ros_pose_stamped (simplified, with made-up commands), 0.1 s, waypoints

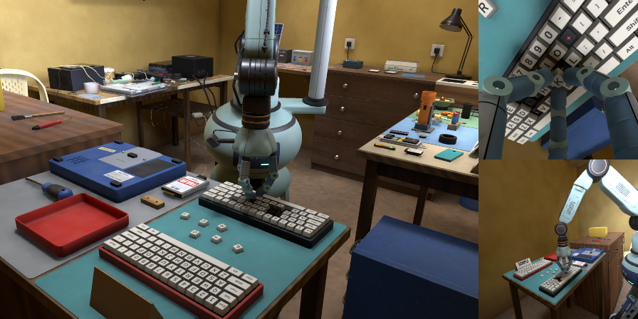R 430 -42 878, 0 0 -100, -86 51 0, 13, tips 0 -14 146, 13 7 147, -13 8 147. Base. Camera 1238 -121 1257, -93 5 -35, 5 100 3
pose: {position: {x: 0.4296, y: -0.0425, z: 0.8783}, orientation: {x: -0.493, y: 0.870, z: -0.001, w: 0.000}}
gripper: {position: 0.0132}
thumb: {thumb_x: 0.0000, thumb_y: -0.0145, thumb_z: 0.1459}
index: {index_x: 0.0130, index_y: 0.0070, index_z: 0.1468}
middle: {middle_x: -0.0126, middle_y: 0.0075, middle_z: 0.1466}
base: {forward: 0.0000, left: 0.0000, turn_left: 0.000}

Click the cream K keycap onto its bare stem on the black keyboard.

pose: {position: {x: 0.4242, y: -0.0439, z: 0.8763}, orientation: {x: -0.546, y: 0.838, z: 0.001, w: -0.001}}
gripper: {position: 0.0000}
thumb: {thumb_x: 0.0000, thumb_y: -0.0116, thumb_z: 0.1456}
index: {index_x: 0.0077, index_y: 0.0046, index_z: 0.1440}
middle: {middle_x: -0.0078, middle_y: 0.0042, middle_z: 0.1440}
base: {forward: -0.0008, left: 0.0006, turn_left: 0.000}
